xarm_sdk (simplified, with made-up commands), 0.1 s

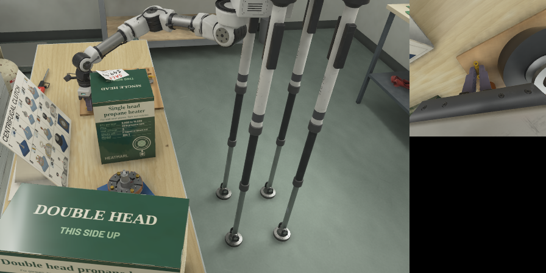R 823 -45 26, 0 0 -100, -14 -99 0, 9. Base. Camera 556 1378 1035, -14 -76 -64, -99 13 6
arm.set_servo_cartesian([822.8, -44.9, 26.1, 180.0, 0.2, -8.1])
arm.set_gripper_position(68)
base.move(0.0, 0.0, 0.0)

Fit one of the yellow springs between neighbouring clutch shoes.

arm.set_servo_cartesian([822.8, -44.9, 34.1, 180.0, 0.2, -8.1])
arm.set_gripper_position(2)
base.move(0.1, -0.1, 0.0)
